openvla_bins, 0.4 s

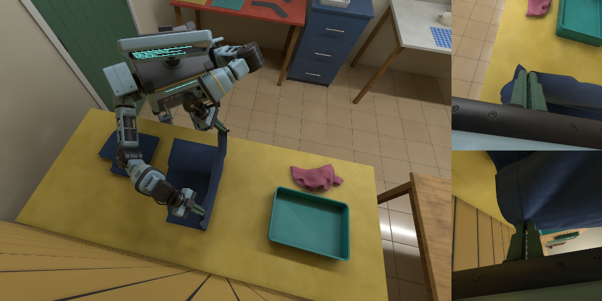R -107 266 926, 65 54 53, 33 -84 44, 4. L -11 -101 1016, 65 49 57, -24 86 -46, 3. Base. Camera 1126, 3 -47 -88

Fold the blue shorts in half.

115 130 140 122 129 134 0 109 133 148 127 125 130 0 128 128 128
